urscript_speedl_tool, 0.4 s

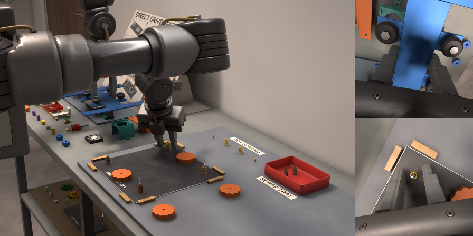R -30 560 1291, 13 90 42, 95 0 -30, 26. L -206 482 1419, 0 100 0, -85 0 -52, 44. Camera 1456, 0 36 93, 100 1 0

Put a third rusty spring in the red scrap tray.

speedl(in_tool([0.025, -0.004, -0.061, 0.01, -0.02, -0.02]), a=5) # right
rq_move(195) # right
speedl(in_tool([0.000, 0.000, 0.000, 0.00, 0.00, 0.00]), a=5) # left
rq_move(177) # left
